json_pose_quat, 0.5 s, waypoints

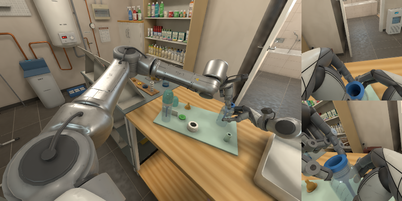R 723 63 79, -13 80 -58, 99 17 2, 49, tips 13 18 134, 25 83 136, 7 84 135, -11 81 131. L 724 67 153, 7 -43 -90, -99 -13 -1, 21, tips 14 -24 134, 16 -73 135, 7 -48 67, -11 -47 60. Base. Camera 122 58 500, 61 54 -58, 66 -75 0
{"right": {"position": [0.723, 0.063, 0.079], "rotation": [0.344, -0.570, -0.682, -0.301], "gripper": 0.049, "thumb": [0.013, 0.018, 0.134], "index": [0.025, 0.083, 0.136], "middle": [0.007, 0.084, 0.135], "ring": [-0.011, 0.081, 0.131]}, "left": {"position": [0.724, 0.067, 0.153], "rotation": [0.143, 0.734, -0.642, 0.170], "gripper": 0.021, "thumb": [0.014, -0.024, 0.134], "index": [0.016, -0.073, 0.135], "middle": [0.007, -0.048, 0.067], "ring": [-0.011, -0.047, 0.060]}, "base": [0.000, 0.000, 0.000]}

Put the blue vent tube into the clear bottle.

{"right": {"position": [0.723, 0.063, 0.077], "gripper": 0.034, "thumb": [0.011, 0.034, 0.131], "index": [0.024, 0.075, 0.134], "middle": [0.007, 0.077, 0.133], "ring": [-0.011, 0.079, 0.130]}, "left": {"position": [0.724, 0.067, 0.151], "rotation": [0.142, 0.738, -0.638, 0.168], "gripper": 0.023, "thumb": [0.014, -0.023, 0.134], "index": [0.016, -0.074, 0.135], "middle": [0.007, -0.048, 0.068], "ring": [-0.011, -0.046, 0.060]}}
